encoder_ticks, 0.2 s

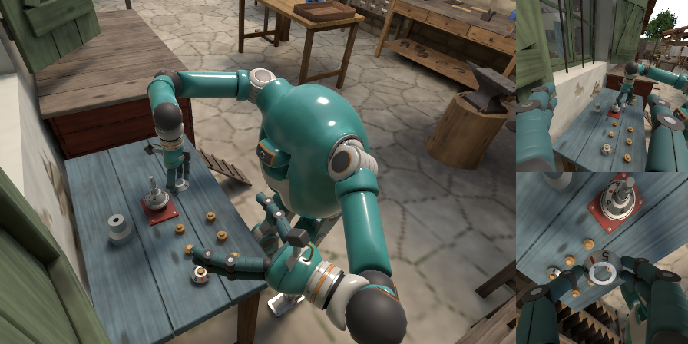R joints 104 44 -62 99 -83 100 27, 451 -40 183, 1 3 -100, -62 -79 -2, 51, tips 0 -35 145, 12 34 146, -12 34 147. L joints 53 65 30 83 -54 90 -123, 471 359 452, 35 -93 -7, -93 -36 2, 126, tips 0 75 145, 12 -74 147, -12 -74 147. Torso joints 451. Base. Camera 612 625 852, -41 -61 -68, -86 51 6
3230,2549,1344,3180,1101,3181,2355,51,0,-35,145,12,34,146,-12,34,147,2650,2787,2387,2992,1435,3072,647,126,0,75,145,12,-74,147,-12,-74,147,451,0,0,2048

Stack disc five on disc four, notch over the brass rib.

3216,2608,1356,3145,1101,3200,2193,37,0,-29,144,12,31,146,-12,29,146,2651,2788,2387,2992,1435,3073,647,126,0,75,145,12,-74,147,-12,-74,147,451,0,0,2048
